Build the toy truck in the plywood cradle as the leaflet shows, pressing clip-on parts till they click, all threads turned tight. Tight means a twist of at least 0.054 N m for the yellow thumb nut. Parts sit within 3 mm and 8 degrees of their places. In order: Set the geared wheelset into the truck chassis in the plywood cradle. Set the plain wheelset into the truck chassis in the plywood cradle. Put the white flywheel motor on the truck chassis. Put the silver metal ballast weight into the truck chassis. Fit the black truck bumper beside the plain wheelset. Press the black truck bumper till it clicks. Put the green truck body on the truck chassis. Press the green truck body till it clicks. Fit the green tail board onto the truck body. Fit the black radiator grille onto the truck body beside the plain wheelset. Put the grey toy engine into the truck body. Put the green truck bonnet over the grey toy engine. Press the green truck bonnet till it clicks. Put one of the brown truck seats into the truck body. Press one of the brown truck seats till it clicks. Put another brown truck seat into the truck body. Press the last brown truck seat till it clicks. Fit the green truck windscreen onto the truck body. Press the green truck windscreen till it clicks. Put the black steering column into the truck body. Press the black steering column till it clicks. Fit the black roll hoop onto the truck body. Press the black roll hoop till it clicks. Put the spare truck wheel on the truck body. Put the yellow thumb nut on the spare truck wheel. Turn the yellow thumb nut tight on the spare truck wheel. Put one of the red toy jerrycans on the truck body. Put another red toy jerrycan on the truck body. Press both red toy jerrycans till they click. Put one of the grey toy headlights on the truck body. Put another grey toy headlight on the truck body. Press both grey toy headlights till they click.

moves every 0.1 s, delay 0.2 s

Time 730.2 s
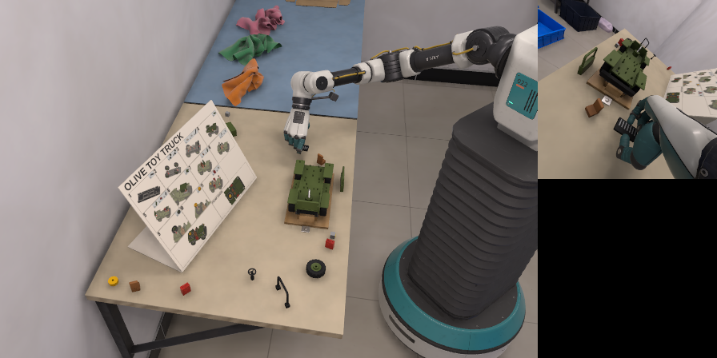C545 R526765557500600500475500403011t518528607i518564608m506544564r490542557l478542552e607715603

R502475499
R501465496
R500466490500499500500
R498474479501498499500
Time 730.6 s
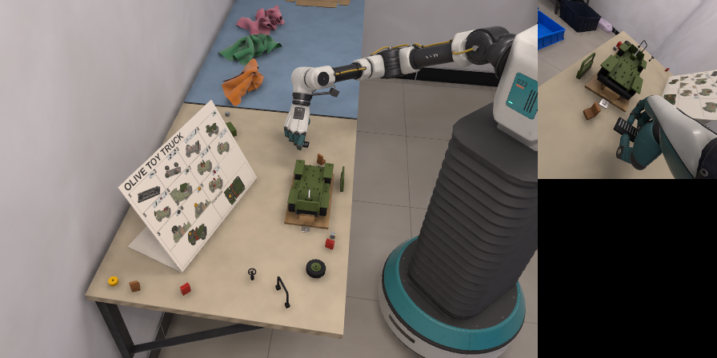C545 R526757556500600500475500403011t518528607i518564608m506544564r490542557l478542552e606711605

R497486469501498499500
R497495462501498499500
R497498461501498499500
R497498461501497499500
